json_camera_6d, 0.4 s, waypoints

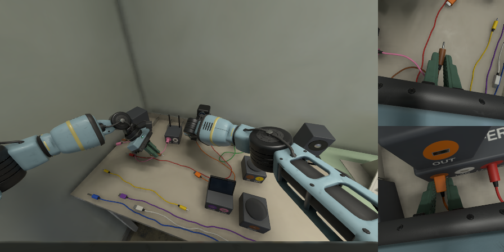R 51 60 768, 17 26 95, 96 18 -22, 19. L -153 126 585, 57 69 45, -17 63 -76, 10. Base. Head 0 40. Camera 589, 0 -76 -64
{"right": {"position": [0.051, 0.060, 0.768], "rotation": [0.229, -0.948, 0.220, 0.959, 0.181, -0.218], "gripper": 0.019}, "left": {"position": [-0.153, 0.126, 0.585], "rotation": [0.806, -0.353, -0.476, -0.173, 0.629, -0.758], "gripper": 0.010}, "base": [0.000, 0.000, 0.000], "head": [0.001, 0.701]}

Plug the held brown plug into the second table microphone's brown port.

{"right": {"position": [0.050, 0.063, 0.768], "rotation": [0.231, -0.945, 0.233, 0.959, 0.181, -0.217], "gripper": 0.034}, "left": {"position": [-0.152, 0.125, 0.585], "rotation": [0.806, -0.352, -0.476, -0.172, 0.630, -0.758], "gripper": 0.000}, "base": [0.000, 0.000, 0.000], "head": [0.012, 0.700]}
